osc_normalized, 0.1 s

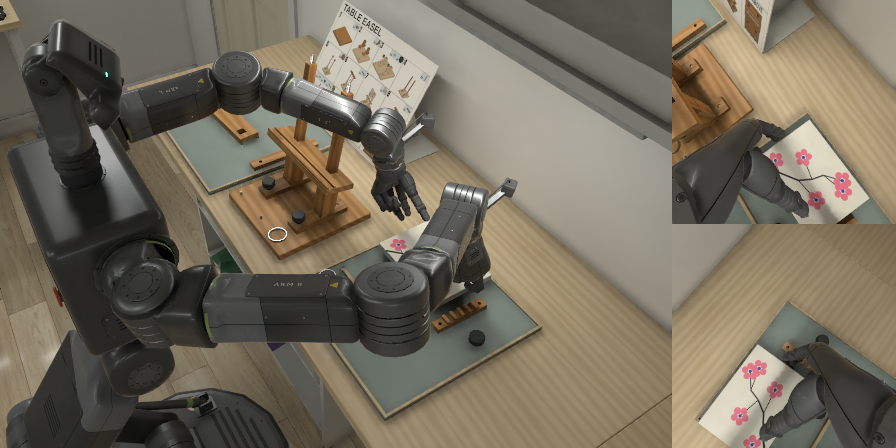R 585 -238 983, 17 64 -75, 13 -77 -63, 96, tips 15 -10 124, 23 104 125, 6 104 126, -10 40 66, -21 39 59. L 587 -92 984, 16 -64 -75, -15 -77 63, 96, tips 15 11 124, 24 -104 125, 6 -104 125, -10 -40 66, -22 -39 60. Base. Camera -51 -811 1887, 37 61 -70, 85 -53 0

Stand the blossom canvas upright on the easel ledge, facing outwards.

[-0.003, 0.002, -0.064, 0.000, 0.000, 0.000, -1.00, 0.000, 0.000, 0.000, 0.000, 0.000, 0.000, 0.000, 0.000, 0.000, 0.000, 0.000, 0.000, 0.000, 0.000, 0.000, -0.001, 0.000, -0.059, 0.000, 0.000, 0.000, -1.00, 0.000, 0.000, 0.000, 0.000, 0.000, 0.000, 0.000, 0.000, 0.000, 0.000, 0.000, 0.000, 0.000, 0.000, 0.000, 0.000, 0.000, 0.000]
